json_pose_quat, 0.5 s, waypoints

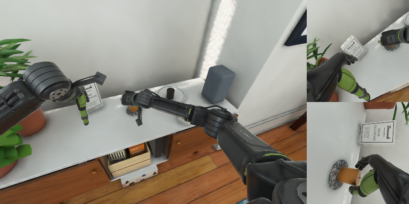R 690 -119 61, 61 -34 -71, 50 87 1, 56, tips 15 10 125, 24 81 126, 7 81 126, -10 42 57, -22 41 51. L 525 80 230, 0 0 -100, -100 0 0, 96, tips 15 12 123, 21 -106 124, 4 -106 125, -13 -107 122, -28 -104 102. Camera 112 -29 593, 69 -26 -68, -35 -94 0
{"right": {"position": [0.690, -0.119, 0.061], "rotation": [0.368, 0.238, 0.894, -0.094], "gripper": 0.056, "thumb": [0.015, 0.010, 0.125], "index": [0.024, 0.081, 0.126], "middle": [0.007, 0.081, 0.126], "ring": [-0.010, 0.042, 0.057], "little": [-0.022, 0.041, 0.051]}, "left": {"position": [0.525, 0.080, 0.230], "rotation": [0.000, 0.708, -0.707, -0.001], "gripper": 0.096, "thumb": [0.015, 0.012, 0.123], "index": [0.021, -0.106, 0.124], "middle": [0.004, -0.106, 0.125], "ring": [-0.013, -0.107, 0.122], "little": [-0.028, -0.104, 0.102]}}

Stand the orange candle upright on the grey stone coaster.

{"right": {"position": [0.653, -0.117, 0.120], "gripper": 0.079, "thumb": [0.015, 0.000, 0.125], "index": [0.024, 0.094, 0.126], "middle": [0.007, 0.094, 0.126], "ring": [-0.010, 0.041, 0.066], "little": [-0.022, 0.040, 0.057]}, "left": {"rotation": [0.001, 0.708, -0.707, -0.002]}}
